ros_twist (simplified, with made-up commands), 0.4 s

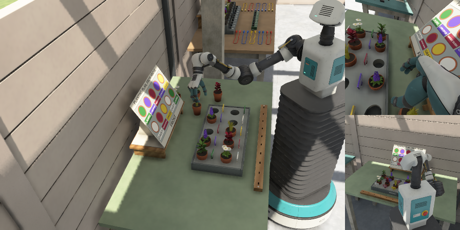R 596 -282 133, -15 31 -94, 91 43 0, 67, tips 15 5 124, 23 88 125, 6 88 125, -10 41 66, -21 39 59. Base. Camera 1284 1035 1161, -28 -74 -61, -90 42 -9

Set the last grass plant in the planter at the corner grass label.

twist: {linear: {x: 0.023, y: -0.228, z: -0.009}, angular: {x: 0.00, y: 0.02, z: -0.17}}
gripper: {position: 0.068}
thumb: {thumb_x: 0.000, thumb_y: 0.000, thumb_z: 0.000}
index: {index_x: 0.000, index_y: 0.000, index_z: 0.000}
middle: {middle_x: 0.000, middle_y: 0.000, middle_z: 0.000}
ring: {ring_x: 0.000, ring_y: 0.000, ring_z: 0.000}
little: {little_x: 0.000, little_y: 0.000, little_z: 0.000}
cmd_vel: {linear: {x: 0.000, y: 0.000}, angular: {z: 0.000}}
